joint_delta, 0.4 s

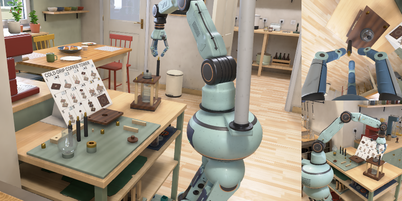R joints 65 34 72 5 72 -55, 252 -529 316, 0 0 -100, 98 -20 0, 35, tips 0 -25 146, 22 13 146, -22 13 146. Torso joints 309. Base. Camera 262 1290 657, 1 -94 -33, -100 -3 4

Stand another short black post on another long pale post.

R420426620496450485501t500500500i500500500m500500500 B500500500
